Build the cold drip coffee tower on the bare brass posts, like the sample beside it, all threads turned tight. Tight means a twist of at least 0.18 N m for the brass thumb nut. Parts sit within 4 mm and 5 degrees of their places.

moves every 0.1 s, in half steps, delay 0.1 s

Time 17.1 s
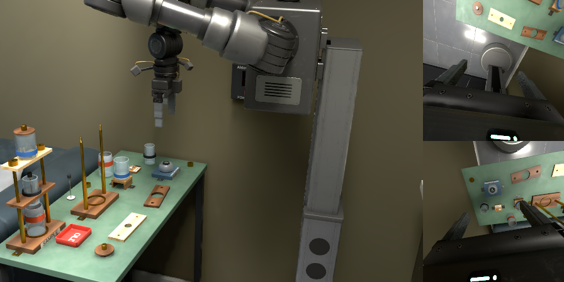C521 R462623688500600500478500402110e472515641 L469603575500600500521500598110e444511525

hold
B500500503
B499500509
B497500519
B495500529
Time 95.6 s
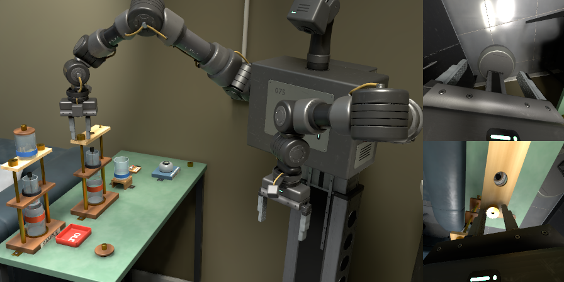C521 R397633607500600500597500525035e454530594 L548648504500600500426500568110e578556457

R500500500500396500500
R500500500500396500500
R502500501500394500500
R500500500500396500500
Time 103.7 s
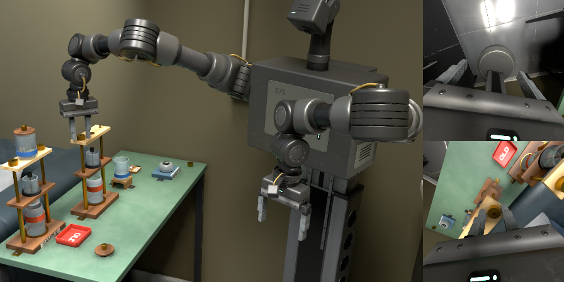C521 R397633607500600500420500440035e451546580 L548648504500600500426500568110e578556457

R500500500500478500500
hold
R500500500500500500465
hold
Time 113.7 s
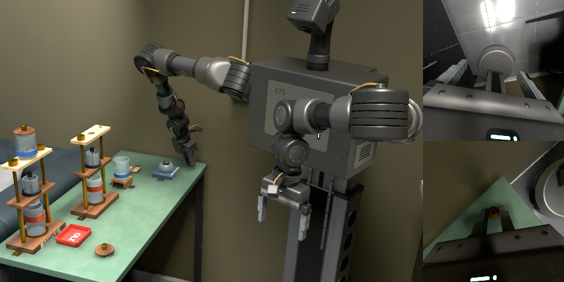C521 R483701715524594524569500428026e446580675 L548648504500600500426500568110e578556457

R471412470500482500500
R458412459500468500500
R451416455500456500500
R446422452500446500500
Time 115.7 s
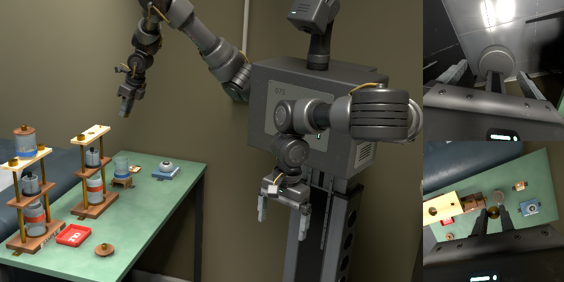C521 R422627654468594511534500594026e463516607 L548648504500600500426500568110e578556457

R433472428500464500500e507500477
R443500440500478500500
R457524456500488500500
R478534478
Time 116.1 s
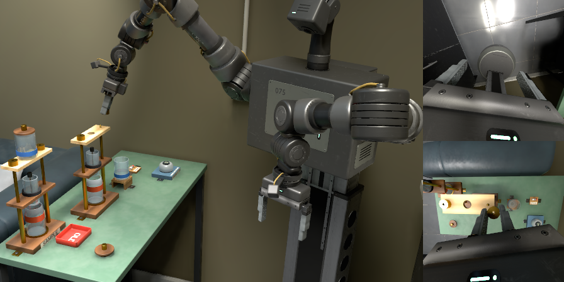C521 R408622639466594502506500600026e465516603 L548648504500600500426500568110e578556457

R494532495
R502518501
hold
hold
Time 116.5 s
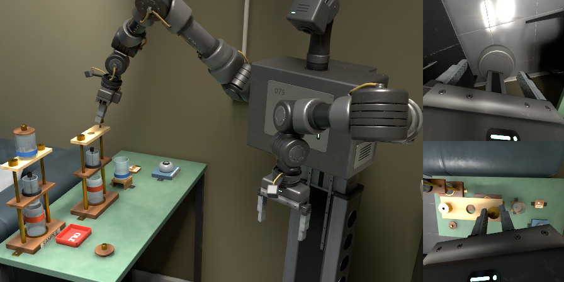C521 R405628637466594501504500600026e460520601 L548648504500600500426500568110e578556457

hold
R500500500
R499504502
R499508502
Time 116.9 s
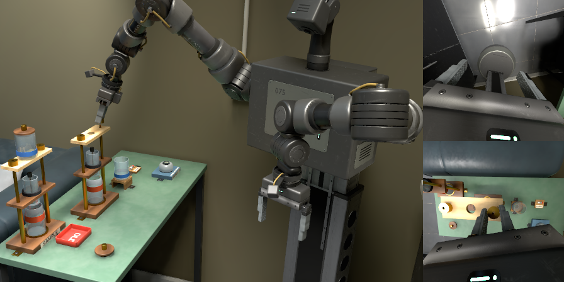C521 R405628636466594501504500600026e460520601 L548648504500600500426500568110e578556457

R500508500
R500508500499500502500
R503510499
R503510499
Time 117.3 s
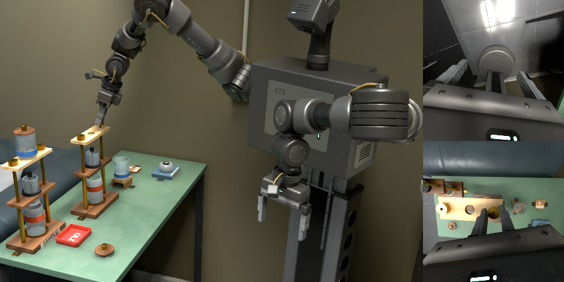C521 R405630637466594501504500600026e459521601 L548648504500600500426500568110e578556457

R500510500
R500510500
hold
R500500500
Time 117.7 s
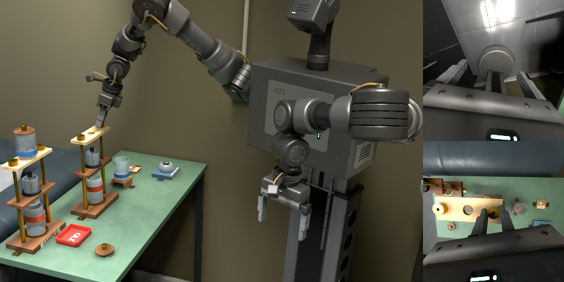C521 R405632637466594501504500600026e458523601 L548648504500600500426500568110e578556457

hold
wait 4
R500500500500500500510
R501500498500500500509
hold
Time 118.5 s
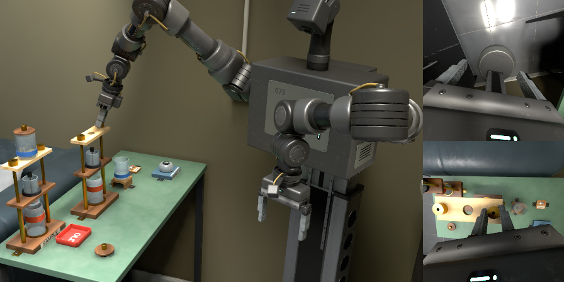C521 R405632637465594501504500600033e458523601 L548648504500600500426500568110e578556457

hold
R499500502499500497500
R501500503498500490500
R502500501500500482500
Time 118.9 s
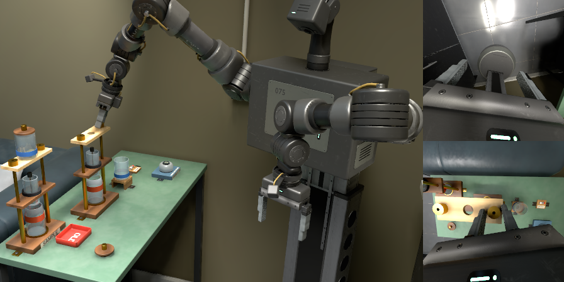C521 R405632637467594501504501600035e458523601 L548648504500600500426500568110e578556457

R503502499500500473500
R503502499498500468500
R502500501497500470500
R504500502499500475500
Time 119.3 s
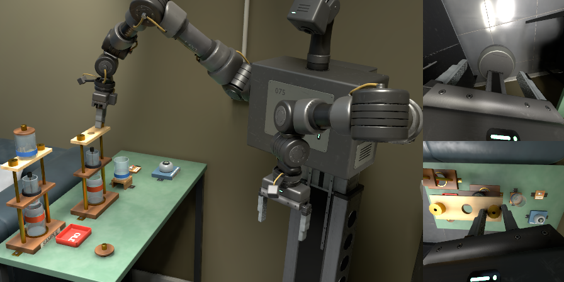C521 R406632637487599500505500600035e456525603 L548648504500600500426500568110e578556457

R502500501501500480500
R503500499500500487500
R501500498
hold
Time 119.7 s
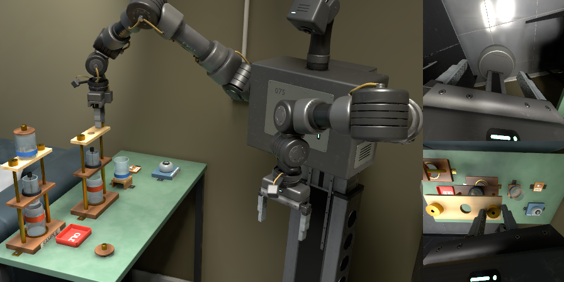C521 R406632637500600500505500600035e453527606 L548648504500600500426500568110e578556457

hold
R502500501500492500500
R500500500500456500500
R500500500500418500500
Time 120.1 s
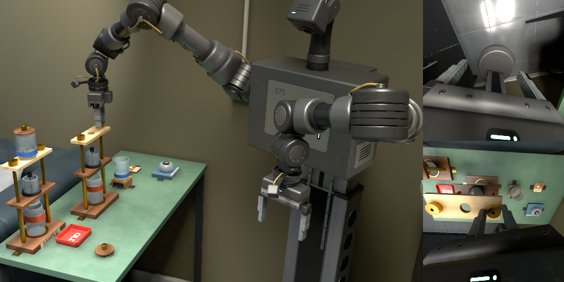C521 R406632637500600500498500600035e453527606 L548648504500600500426500568110e578556457

R500500500500398500500e493516483
R500500500500396500500
R500500500500394500500
R500500500500394500500
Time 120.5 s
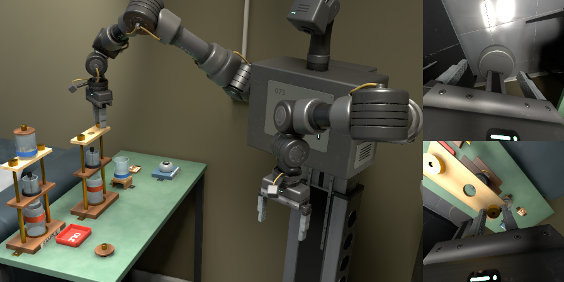C521 R406632637500600500431500572035e451531602 L548648504500600500426500568110e578556457

R500500500500396500500e492518485
R500500500500394500500
R500500500500394500500
R502500501500396500500
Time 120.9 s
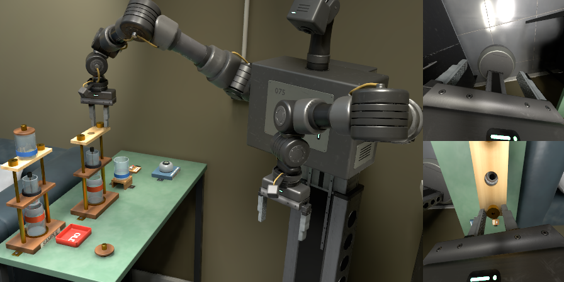C521 R406632637500600500400500502035e449535598 L548648504500600500426500568110e578556457

R501498498500396500500e492520489
R500500500500402500500
R502500501500438500500
R502500501498478499500
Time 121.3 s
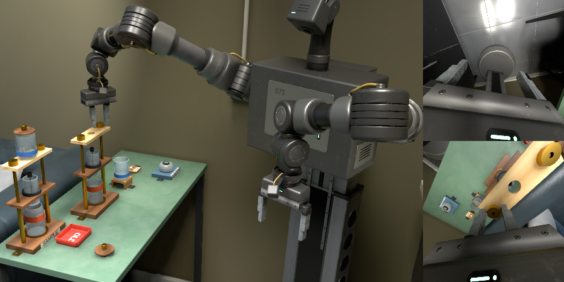C521 R406632637500600500424500435035e447540595 L548648504500600500426500568110e578556457

hold
R500500500500500500465
hold
hold
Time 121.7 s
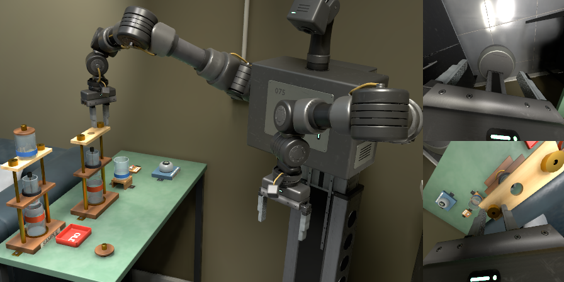C521 R406632637500600500427500432033e447541595 L548648504500600500426500568110e578556457

hold
R500500500500508500500
R500500500500546500500
R500500500500588500500e507478513
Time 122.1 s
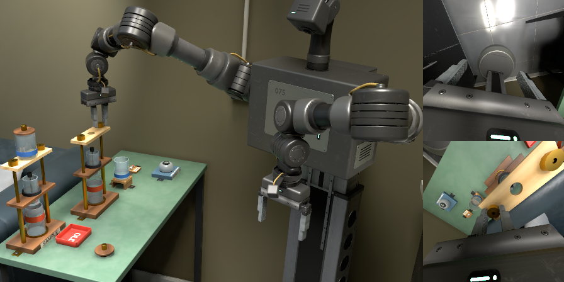C521 R406632637500600500422500437026e447541595 L548648504500600500426500568110e578556457

R500500500500610500500
R500500500500614500500
R500500500500612500500
R500500500500612500500e511474523
